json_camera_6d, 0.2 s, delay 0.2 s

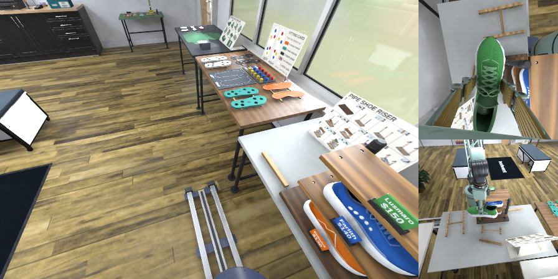R 736 145 285, 2 67 74, -100 5 -1, 75. Base. Head 37 48. Camera 731, 0 -67 -74
{"arm": {"position": [0.736, 0.145, 0.285], "rotation": [0.045, 0.740, -0.671, -0.999, 0.050, -0.012], "gripper": 0.075}, "base": [0.000, 0.000, 0.000], "head": [0.651, 0.836]}

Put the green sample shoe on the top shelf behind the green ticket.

{"arm": {"position": [0.652, 0.093, 0.262], "rotation": [0.221, 0.727, -0.651, -0.975, 0.169, -0.142], "gripper": 0.065}, "base": [0.000, 0.000, 0.000], "head": [0.649, 0.837]}
